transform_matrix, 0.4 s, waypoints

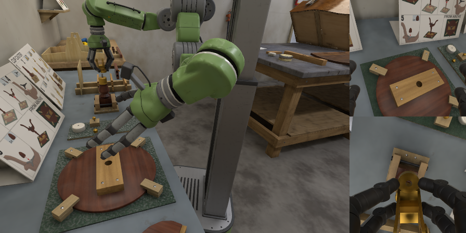R 495 -29 219, 0 1 -100, 70 71 1, 22, tips 18 -17 146, 18 21 146, -18 21 146, -18 -19 146. L 209 493 252, 80 -13 -58, -1 -98 21, 126, tips 18 74 147, 18 -74 147, -18 -74 147, -18 74 147. Base. Camera 27 859 484, 11 -87 -48, -99 -15 4
right matrix: -0.710 0.704 0.000 0.495 0.704 0.710 0.011 -0.029 0.008 0.007 -1.000 0.219; gripper: 0.022; thumb: 0.018 -0.017 0.146; index: 0.018 0.021 0.146; middle: -0.018 0.021 0.146; ring: -0.018 -0.019 0.146
left matrix: 0.597 -0.006 0.802 0.209 0.169 -0.977 -0.133 0.493 0.784 0.215 -0.582 0.252; gripper: 0.126; thumb: 0.018 0.074 0.147; index: 0.018 -0.074 0.147; middle: -0.018 -0.074 0.147; ring: -0.018 0.074 0.147
base: 0.000 0.000 0.000

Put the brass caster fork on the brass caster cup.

right matrix: -0.458 0.889 -0.004 0.522 0.889 0.458 0.003 -0.081 0.005 -0.002 -1.000 0.229; gripper: 0.007; thumb: 0.018 -0.001 0.140; index: 0.018 -0.002 0.137; middle: -0.018 -0.002 0.137; ring: -0.018 0.005 0.137
left matrix: 0.596 -0.006 0.803 0.209 0.169 -0.977 -0.132 0.493 0.785 0.214 -0.581 0.252
